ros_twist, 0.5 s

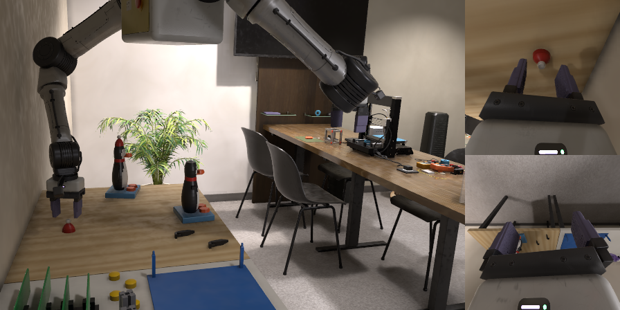R 536 -104 1136, 0 0 -100, 0 -100 0, 94. L -247 192 861, 0 0 -100, -89 46 0, 52. Base. Camera -377 -1110 1323, 45 87 -22, 89 -45 4

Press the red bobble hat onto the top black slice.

right_twist: {linear: {x: 0.000, y: 0.000, z: 0.000}, angular: {x: 0.00, y: 0.00, z: 0.00}}
right_gripper: {position: 0.094}
left_twist: {linear: {x: 0.001, y: 0.001, z: -0.024}, angular: {x: 0.00, y: 0.00, z: 0.03}}
left_gripper: {position: 0.052}
cmd_vel: {linear: {x: 0.000, y: 0.000}, angular: {z: 0.000}}
